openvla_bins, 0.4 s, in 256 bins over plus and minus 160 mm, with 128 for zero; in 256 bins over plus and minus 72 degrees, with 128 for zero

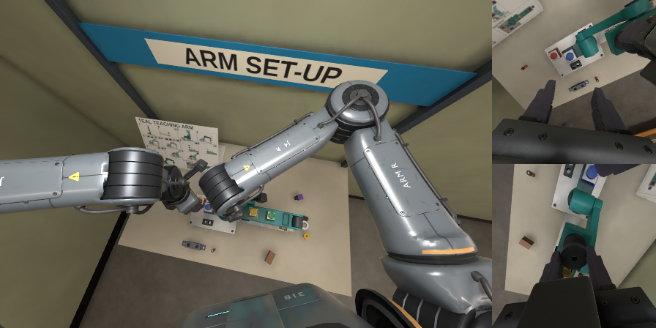R -41 156 585, -1 36 93, -34 -88 34, 38. L -170 114 526, 0 36 93, 65 70 -28, 55. Base. Camera 1703, 0 -36 -93

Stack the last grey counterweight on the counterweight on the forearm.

128 131 136 128 128 128 77 128 128 128 128 128 128 150 128 128 128
